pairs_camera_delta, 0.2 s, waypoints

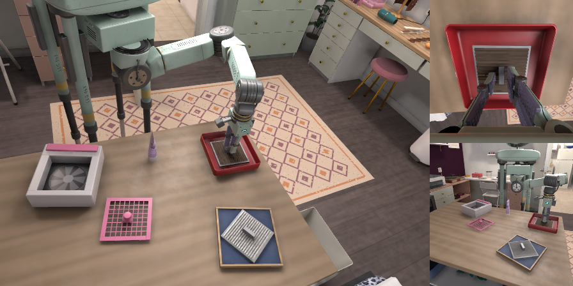R 61 9 1024, -17 66 73, -31 -74 60, 23. Base. Camera 790, 16 -66 -73

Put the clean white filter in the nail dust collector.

position x=+6 y=-7 z=-29 rotation rx=-0.3 ry=+1.3 rz=+1.5 grip=+13 | base forward=+0 left=+0 turn_left=+0.0
